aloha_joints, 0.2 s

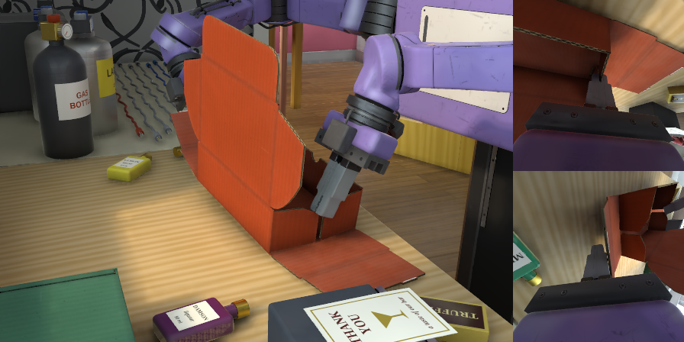R joints 109 77 65 106 -27 -79 39, 466 -264 801, 0 64 -77, -1 77 64, 0. L joints 100 42 79 126 -85 -91 121, 459 78 791, 43 -7 -90, -8 99 -11, 2. Torso joints 571. Base. Camera 910 651 1119, -48 -80 -36, -86 51 0
[1.747, 0.729, 1.375, 2.199, -1.486, -1.584, 2.119, 0.02, 1.895, 1.352, 1.138, 1.846, -0.477, -1.382, 0.675, 0.00, 0.571, 0.000, 0.000, 0.000]

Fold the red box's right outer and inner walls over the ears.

[1.774, 0.624, 1.340, 2.144, -1.424, -1.683, 2.161, 0.00, 1.931, 1.379, 1.158, 1.943, -0.562, -1.287, 0.747, 0.00, 0.569, 0.000, 0.000, 0.000]
